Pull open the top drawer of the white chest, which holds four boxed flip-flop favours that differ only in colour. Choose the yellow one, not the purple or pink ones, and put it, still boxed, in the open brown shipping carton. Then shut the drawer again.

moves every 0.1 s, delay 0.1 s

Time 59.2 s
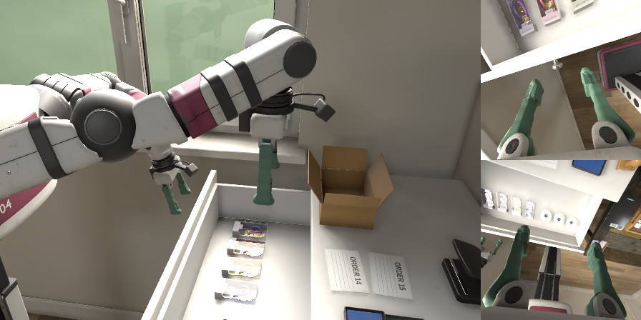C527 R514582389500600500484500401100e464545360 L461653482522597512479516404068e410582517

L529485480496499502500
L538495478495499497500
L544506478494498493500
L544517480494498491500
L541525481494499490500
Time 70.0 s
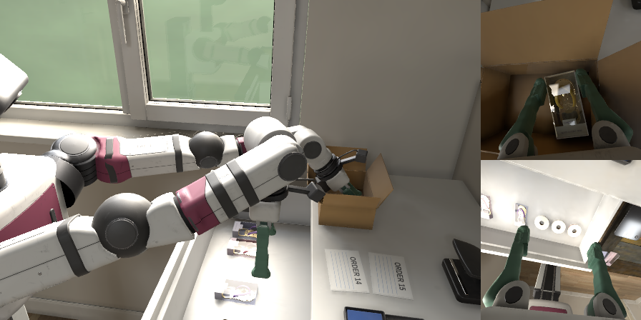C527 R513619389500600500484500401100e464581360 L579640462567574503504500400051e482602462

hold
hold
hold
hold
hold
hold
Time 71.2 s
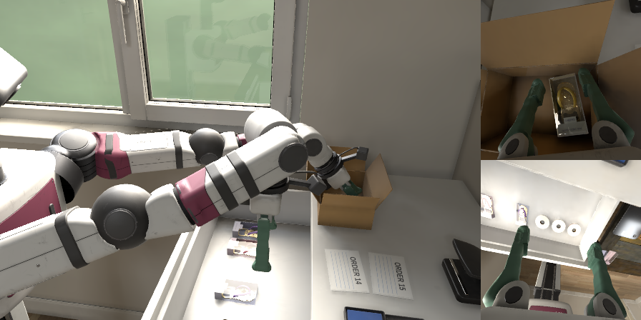C527 R514614389500600500484500401100e464577360 L579636462567574503505500400060e482599462

R500474500e496467503 L500474501e500476500
R500476500e498473501 L500477501e500477500
R500478500e500479500 L500479500e500479500
R500478500e500479500 L500478499e500479500
R500479499e500479500 L500479499e500479500
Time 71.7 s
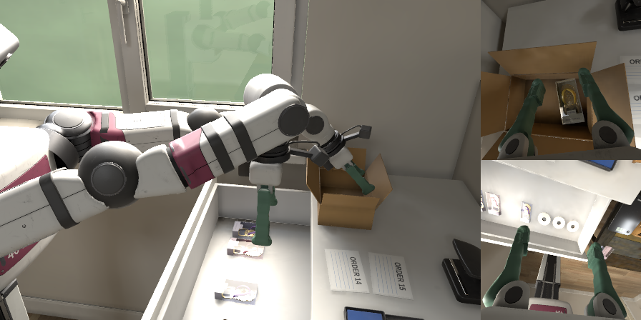C527 R513600389500600500485500401100e462561361 L579623462567574503505500400060e482586462

R500480500e500479500 L500479500e500479500
R500479500e500479500 L499479500e500479500
R500479500e501480500 L500479500e500479500
R500483500e504490497 L500483500e500481500
R500490500e505498497 L500489500e500487500
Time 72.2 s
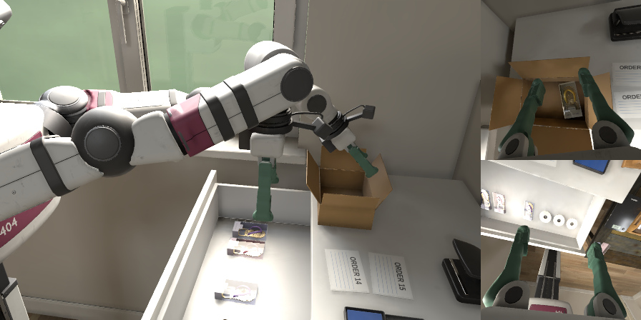C527 R513589389500600500484500401100e463550361 L579611462567574503505500400060e482574462

R500496500
hold
hold
hold
hold
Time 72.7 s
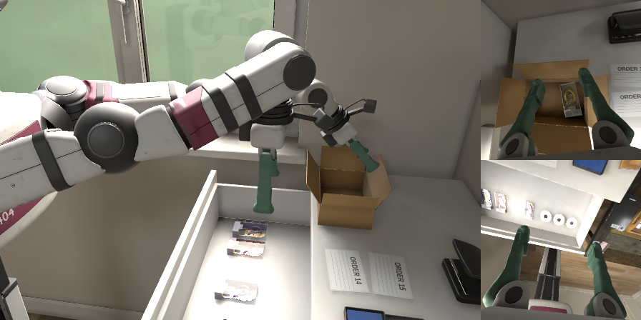C527 R514586389500600500484500401100e464549360 L579609462567574503505500400060e482570461

L492498499500502502460
L485499499499503504500
L481501501499504505500
L478501501499504506500
L473502500498505506500
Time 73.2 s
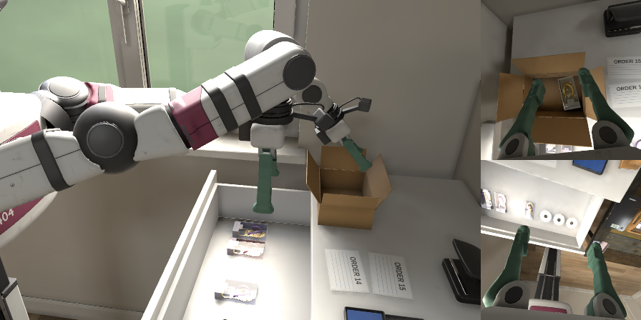C527 R514586389500600500484500401100e464549360 L574608461564577500501500400060e480578466

L469502499498505506500
L465503499499505507500
L462504499499506507500
L458505499498507507500
L454507499498507508500
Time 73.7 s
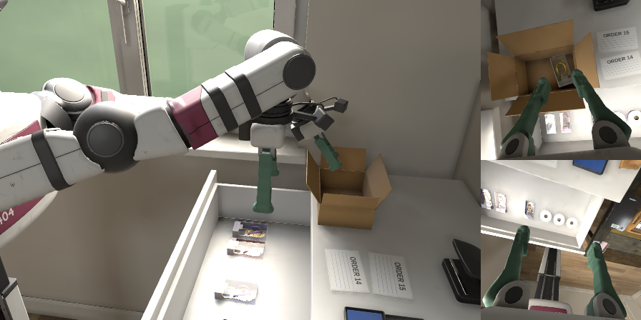C527 R513586389500600500484500401100e464549360 L557610461555583493491497400035e473589477

L451510499498507508500
L449512498498508508500
L448514498498508508500
L448516498498507508500
L449518497498507509500
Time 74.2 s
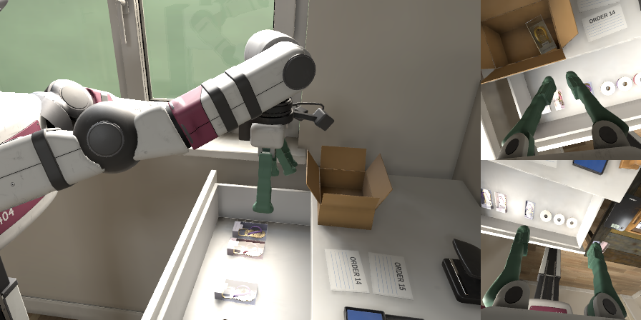C527 R513586389500600500484500401100e464549360 L531615460543589484479492403020e461596491

L450518497499508509500
L450519497499508508500
L450519498499507508500
L450519498499507509500
L450520497499508509500
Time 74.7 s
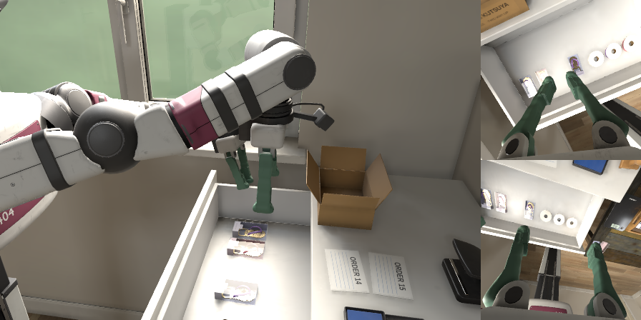C527 R513586389500600500484500401100e464549360 L503625458528593478467487406020e445599503

L450521498499507509500
L451521498499507508500
L452522498500507507500
L452523499500507506500
L454525500500507504500
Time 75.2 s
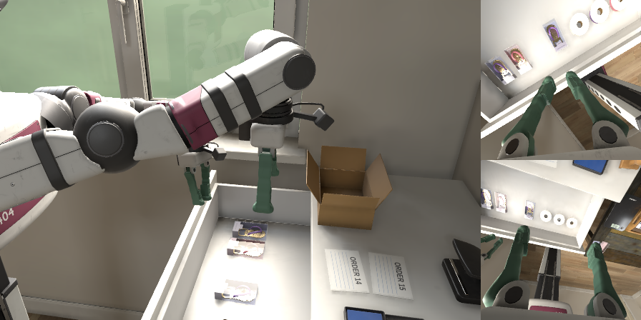C527 R513586389500600500484500401100e464549360 L479636457513596474458482411020e428597511

L457528500499506501500
L466530501499505497500
L476530502498504493500
L486528503497503489500
L495526504497502486500
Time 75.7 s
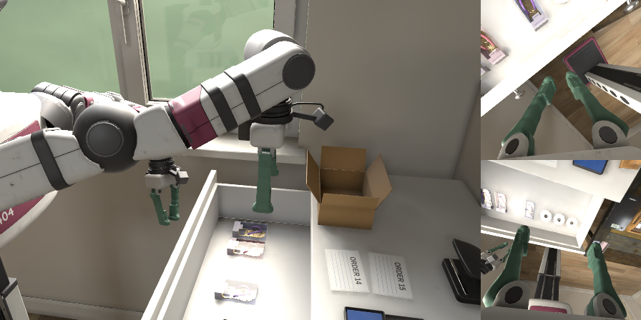C527 R513586389500600500484500401100e464549360 L456653457512595472448482417020e409595515

L501523504497501484500
L503521503498500483500
L504518503498499484500
L505514503498499486500
L504510503499499489500
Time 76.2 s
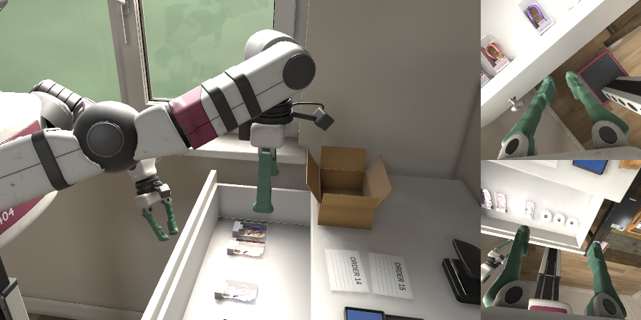C527 R513586389500600500484500401100e464549360 L456665459538587467443494418020e390599512

L504506502500499493500
L509503500
L514501498500500499500
L517500497
L518500496
